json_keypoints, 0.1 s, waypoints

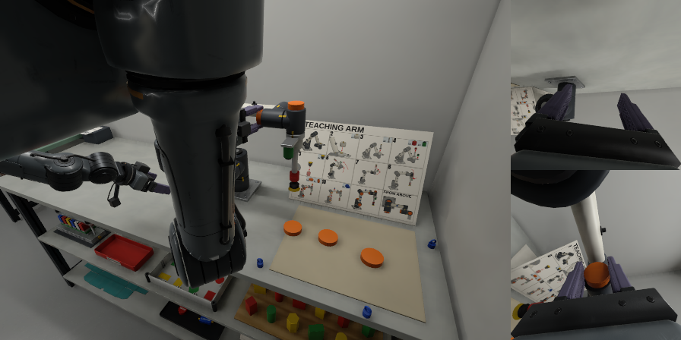R 519 -29 342, 97 -23 1, 0 2 100, 43. L 347 269 123, 74 -4 -67, 20 97 16, 84. Base. Camera -113 -387 585, 74 44 -51, 49 -87 -5
{"right": {"points": [402.3, -1.6, 340.9, 519.3, -29.6, 310.4, 519.2, -28.1, 373.1]}, "left": {"points": [258.1, 274.5, 203.7, 357.6, 319.4, 131.7, 336.5, 218.9, 115.1]}, "base": [0.0, 0.0, 0.000]}

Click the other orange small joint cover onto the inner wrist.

{"right": {"points": [402.0, -5.5, 341.7, 518.9, -32.9, 315.3, 519.2, -31.5, 368.3]}, "left": {"points": [257.1, 273.5, 204.0, 357.1, 319.3, 133.3, 336.3, 218.9, 115.3]}, "base": [0.4, 0.3, 0.000]}
